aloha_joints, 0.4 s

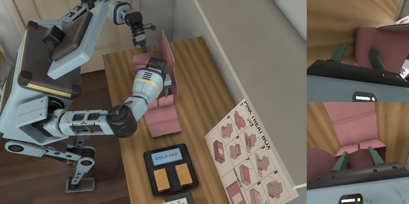R joints 141 23 -99 86 -75 89 -34, 560 -98 91, 0 -1 -100, -100 -10 0, 61. L joints 117 61 -78 110 -73 56 -135, 539 187 75, 22 -65 -73, -6 -76 65, 69. Torso joints 278. Base. Camera 447 -999 1271, 6 59 -80, 99 -13 -3
[2.048, 1.071, -1.366, 1.926, -1.281, 0.986, -2.353, 0.63, 2.469, 0.397, -1.731, 1.504, -1.313, 1.555, -0.587, 0.55, 0.278, 0.000, 0.000, 0.000]

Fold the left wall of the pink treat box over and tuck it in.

[2.188, 0.904, -1.449, 1.957, -1.531, 1.044, -2.073, 0.63, 2.444, 0.394, -1.744, 1.495, -1.318, 1.543, -0.598, 0.57, 0.277, 0.000, 0.000, 0.001]
